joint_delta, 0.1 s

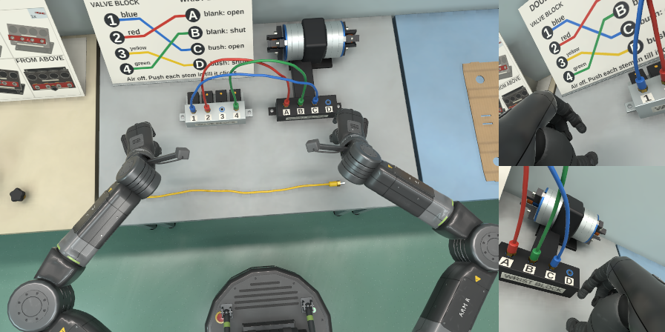R joints 94 41 -86 95 48 -73 78, 627 -191 947, 16 8 -98, 95 -29 13, 16, tips 15 25 124, 16 69 125, 6 44 74, -10 40 66, -22 39 59. L joints 101 51 -96 94 55 -64 71, 626 282 948, 14 -7 -99, -95 -30 -12, 16, tips 15 -25 124, 15 -68 125, 6 -44 74, -10 -40 66, -21 -39 59. Torso joints 237. Base. Camera 322 61 1949, 22 -2 -98, -7 -100 0

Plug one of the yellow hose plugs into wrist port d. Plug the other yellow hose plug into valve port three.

R522479474525495424465501t500500500i500500500m500500500r500500500l500500500 L519508478534479440455499t500501500i500500500m500500500r500500499l500500500 B500500500
